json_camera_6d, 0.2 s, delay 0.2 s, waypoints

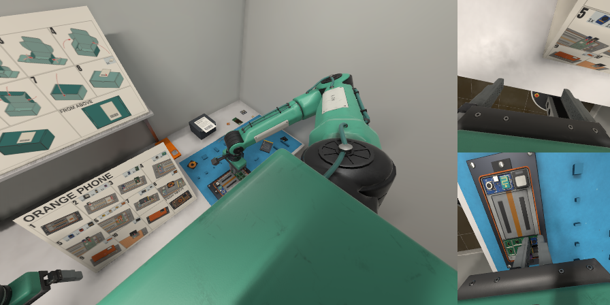R 24 85 748, 0 59 81, -64 -62 46, 15. L -457 369 390, 0 60 80, 73 -54 41, 110. Base. Head -42 53. Camera 688, 0 -60 -80
{"right": {"position": [0.024, 0.085, 0.748], "rotation": [-0.769, 0.516, -0.378, -0.640, -0.619, 0.455], "gripper": 0.015}, "left": {"position": [-0.457, 0.369, 0.390], "rotation": [-0.679, -0.590, 0.437, 0.734, -0.544, 0.406], "gripper": 0.110}, "base": [0.000, 0.000, 0.000], "head": [-0.729, 0.930]}

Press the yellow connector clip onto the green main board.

{"right": {"position": [0.048, 0.035, 0.756], "rotation": [-0.769, 0.519, -0.373, -0.640, -0.617, 0.459], "gripper": 0.015}, "left": {"position": [-0.457, 0.369, 0.390], "rotation": [-0.679, -0.591, 0.435, 0.734, -0.546, 0.404], "gripper": 0.110}, "base": [0.000, 0.000, 0.000], "head": [-0.725, 0.930]}
